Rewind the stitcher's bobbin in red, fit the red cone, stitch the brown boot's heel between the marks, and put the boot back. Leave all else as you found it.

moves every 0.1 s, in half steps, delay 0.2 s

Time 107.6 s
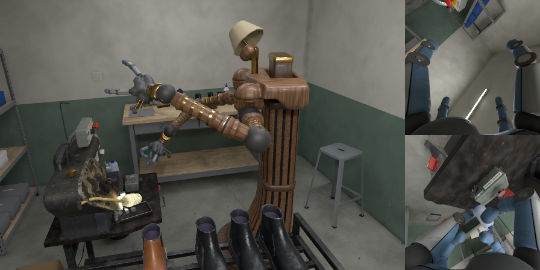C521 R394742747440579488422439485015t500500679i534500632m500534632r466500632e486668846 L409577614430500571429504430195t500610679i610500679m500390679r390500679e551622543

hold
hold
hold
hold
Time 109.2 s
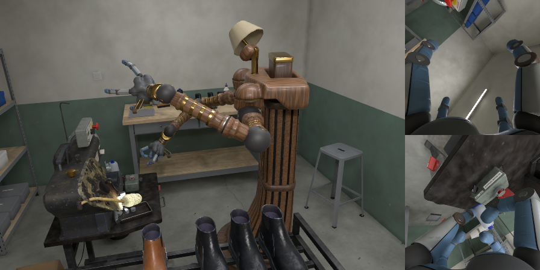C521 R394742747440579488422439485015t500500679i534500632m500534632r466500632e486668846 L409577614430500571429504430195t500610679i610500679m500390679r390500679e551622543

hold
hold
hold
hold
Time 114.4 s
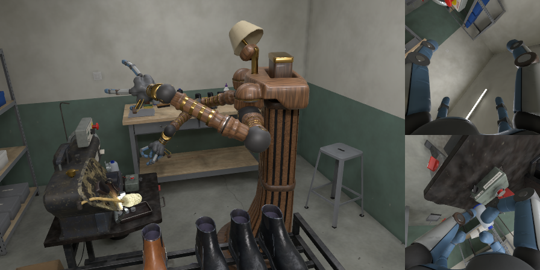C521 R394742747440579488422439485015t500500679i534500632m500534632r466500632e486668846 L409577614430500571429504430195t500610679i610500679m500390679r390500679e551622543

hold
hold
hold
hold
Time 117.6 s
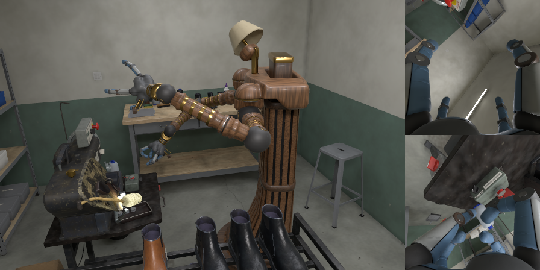C521 R394742747440579488422439485015t500500679i534500632m500534632r466500632e486668846 L409577614430500571429504430195t500610679i610500679m500390679r390500679e551622543

hold
hold
hold
hold
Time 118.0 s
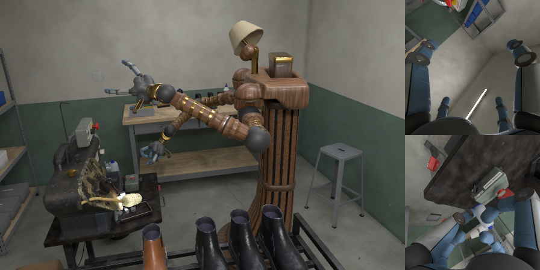C521 R394742747440579488422439485015t500500679i534500632m500534632r466500632e486668846 L409577614430500571429504430195t500610679i610500679m500390679r390500679e551622543

hold
hold
hold
hold
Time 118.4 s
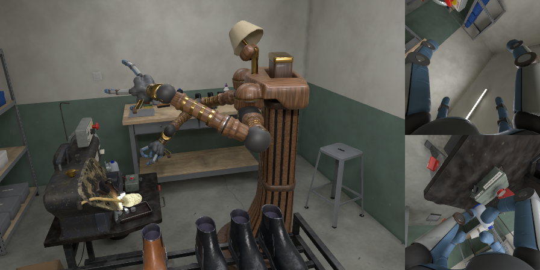C521 R394742747440579488422439485015t500500679i534500632m500534632r466500632e486668846 L409577614430500571429504430195t500610679i610500679m500390679r390500679e551622543

hold
hold
hold
hold
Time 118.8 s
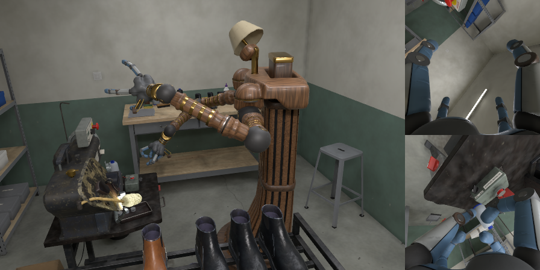C521 R394742747440579488422439485015t500500679i534500632m500534632r466500632e486668846 L409577614430500571429504430195t500610679i610500679m500390679r390500679e551622543

hold
hold
hold
hold
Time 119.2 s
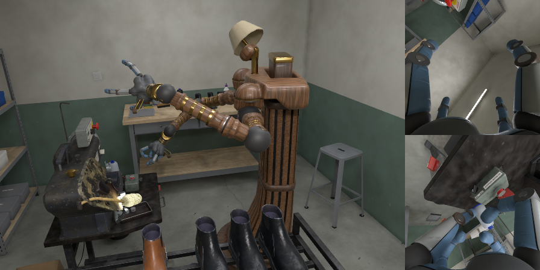C521 R394742747440579488422439485015t500500679i534500632m500534632r466500632e486668846 L409577614430500571429504430195t500610679i610500679m500390679r390500679e551622543

hold
hold
hold
hold
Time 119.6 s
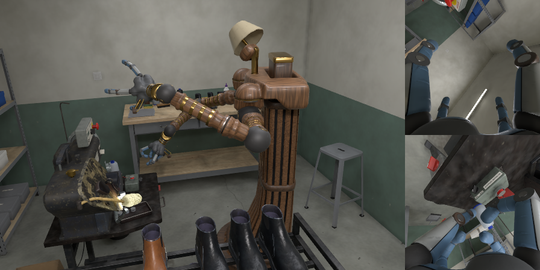C521 R394742747440579488422439485015t500500679i534500632m500534632r466500632e486668846 L409577614430500571429504430195t500610679i610500679m500390679r390500679e551622543

hold
hold
hold
hold
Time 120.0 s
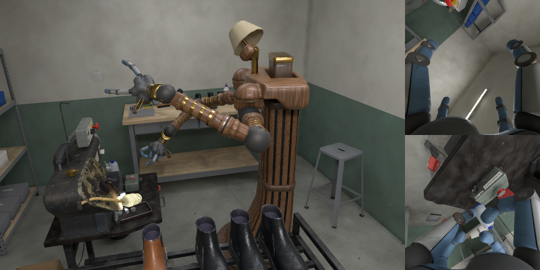C521 R394742747440579488422439485015t500500679i534500632m500534632r466500632e486668846 L409577614430500571429504430195t500610679i610500679m500390679r390500679e551622543

hold
hold
hold
hold
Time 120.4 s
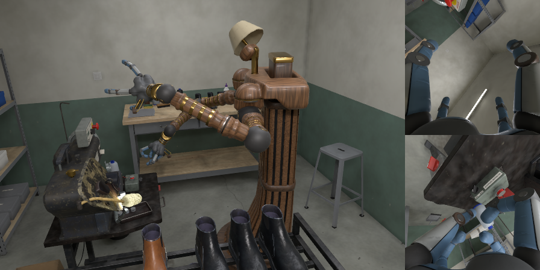C521 R394742747440579488422439485015t500500679i534500632m500534632r466500632e486668846 L409577614430500571429504430195t500610679i610500679m500390679r390500679e551622543

hold
hold
hold
hold
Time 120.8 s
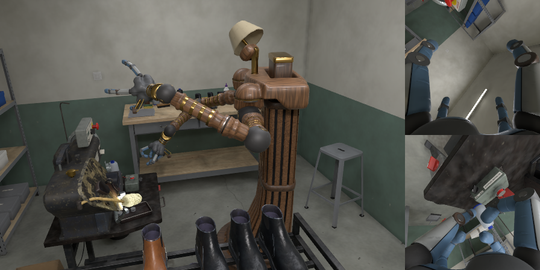C521 R394742747440579488422439485015t500500679i534500632m500534632r466500632e486668846 L409577614430500571429504430195t500610679i610500679m500390679r390500679e551622543

hold
hold
hold
hold
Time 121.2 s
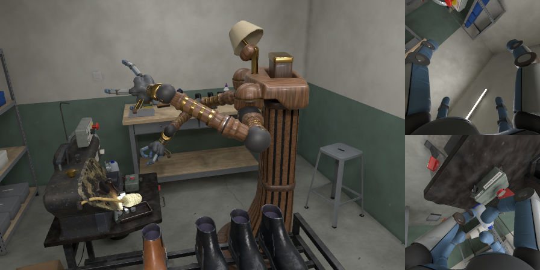C521 R394742747440579488422439485015t500500679i534500632m500534632r466500632e486668846 L409577614430500571429504430195t500610679i610500679m500390679r390500679e551622543

hold
hold
hold
hold
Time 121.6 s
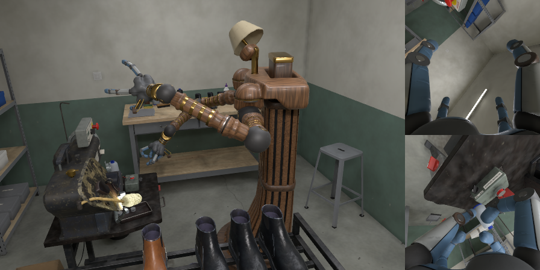C521 R394742747440579488422439485015t500500679i534500632m500534632r466500632e486668846 L409577614430500571429504430195t500610679i610500679m500390679r390500679e551622543

hold
hold
hold
hold
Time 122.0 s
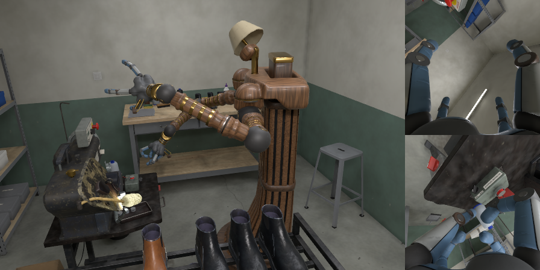C521 R394742747440579488422439485015t500500679i534500632m500534632r466500632e486668846 L409577614430500571429504430195t500610679i610500679m500390679r390500679e551622543

hold
hold
hold
hold
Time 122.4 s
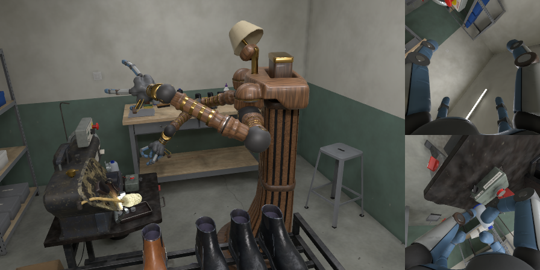C521 R394742747440579488422439485015t500500679i534500632m500534632r466500632e486668846 L409577614430500571429504430195t500610679i610500679m500390679r390500679e551622543

hold
hold
hold
hold
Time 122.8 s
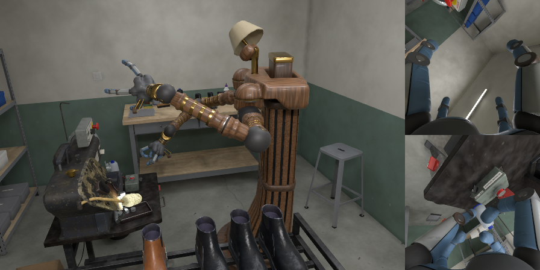C521 R394742747440579488422439485015t500500679i534500632m500534632r466500632e486668846 L409577614430500571429504430195t500610679i610500679m500390679r390500679e551622543

hold
hold
hold
hold
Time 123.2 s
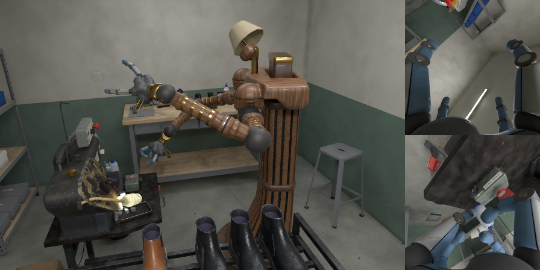C521 R394742747440579488422439485015t500500679i534500632m500534632r466500632e486668846 L409577614430500571429504430195t500610679i610500679m500390679r390500679e551622543

hold
hold
hold
hold
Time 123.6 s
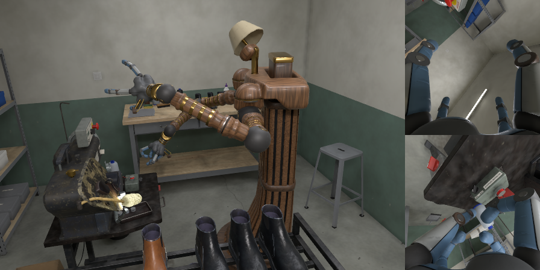C521 R394742747440579488422439485015t500500679i534500632m500534632r466500632e486668846 L409577614430500571429504430195t500610679i610500679m500390679r390500679e551622543

hold
hold
hold
hold
